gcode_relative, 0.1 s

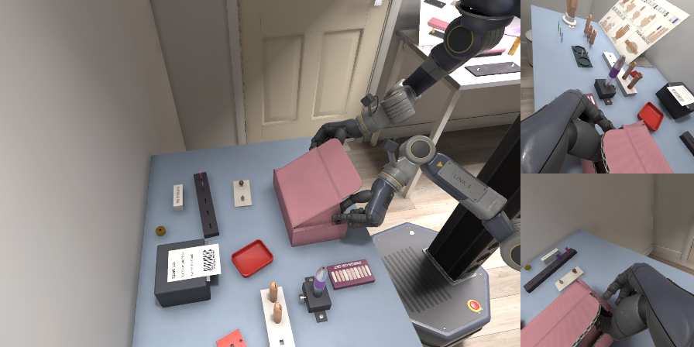R 482 -209 106, 70 32 -64, 32 -94 -12, 15, tips 15 26 125, 15 68 126, 6 43 74, -10 40 66, -21 39 59. L 536 -11 96, 74 -39 -56, -34 -92 19, 0, tips 16 -35 124, 19 -48 125, 6 -45 63, -10 -43 56, -22 -42 51. Base. Camera 865 356 723, -24 -65 -72, -93 36 -2

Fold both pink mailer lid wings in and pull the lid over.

T1 G91 G1 X-8.2 Y-5.1 Z7.3 A-0.1 B1.0 C0.5 S18.6
T1 M100 (thumb) -0.1 -2.1 0.0
T2 G91 G1 X0.0 Y0.0 Z0.0 A0.0 B0.0 C0.0 S0.2
